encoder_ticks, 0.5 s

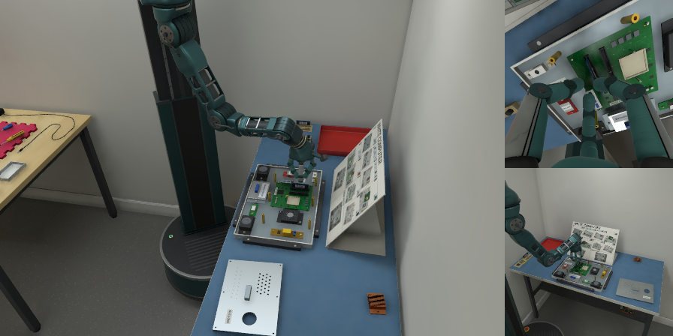R joints -39 22 82 31 -79 125, 411 331 78, 3 -1 -100, 6 -100 1, 17, tips 0 -17 152, 14 8 152, -15 8 153. Torso joints 751. Base. Camera 1476 -180 1043, -75 23 -62, 32 95 -5
1610,2294,2982,2404,1145,3473,17,0,-17,152,14,8,152,-15,8,153,751,0,0,2048

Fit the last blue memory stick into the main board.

1564,2384,2845,2502,942,3142,19,0,-18,152,15,9,152,-16,9,153,751,0,0,2048
